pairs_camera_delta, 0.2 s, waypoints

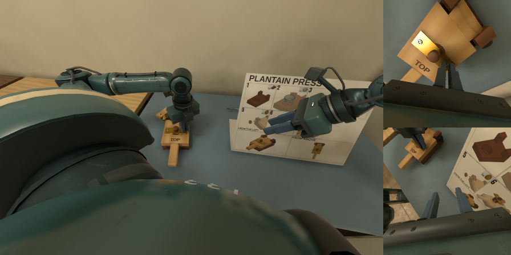R 236 -4 378, -48 27 83, 62 -57 54, 38. L -29 4 532, 0 67 74, 85 -39 35, 7. Base. Head 42 48. Camera 466, 0 -67 -74

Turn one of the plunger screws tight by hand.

R: position x=+0 y=+0 z=+0 | L: position x=+0 y=+0 z=+0 rotation rx=-0.1 ry=+19.0 rz=+21.2 grip=-7 | base forward=+0 left=+0 turn_left=+0.0
